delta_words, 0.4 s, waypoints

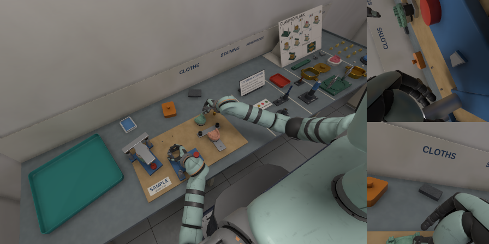R 55 721 596, -47 88 1, 1 0 100, 5, tips 13 27 104, 13 52 105, 6 37 62. L -121 761 368, -84 52 14, -16 -1 -99, 27, tips 13 -19 104, 20 -59 105, 5 -59 105. Base. Camera 827, -6 80 59, 100 8 0

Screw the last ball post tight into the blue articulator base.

R right 0 tipaway 0 open 1t500500500i500500500m500500500 L up 1 close 11t500497500i500507500m500507500 B500500500
